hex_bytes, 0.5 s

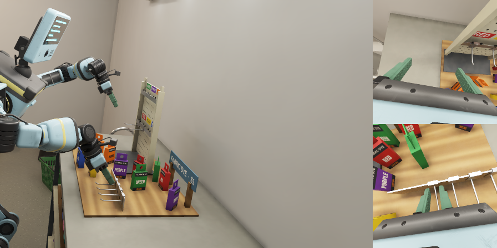R -202 522 1305, 55 81 21, 35 0 -94, 22. L -325 328 1898, 55 83 13, 23 0 -97, 110. Base. Camera 1420, 3 19 98, 98 -17 0

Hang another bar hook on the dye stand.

76B8038D5800800800CD0800800800800800800000800800800
